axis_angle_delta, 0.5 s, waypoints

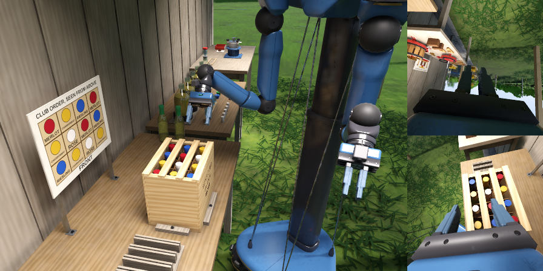R 426 -258 394, 56 44 -70, 62 -78 1, 70. L 443 391 433, 71 34 -62, -43 90 -1, 20. Base. Camera 1102 624 922, -55 -69 -47, -78 63 -2

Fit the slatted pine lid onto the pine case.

right position: -0.4 0.0 0.1; rotation: 0.75 -0.36 0.56 1.0
left position: 0.0 0.0 0.0
base: 0.0 0.0 0.0
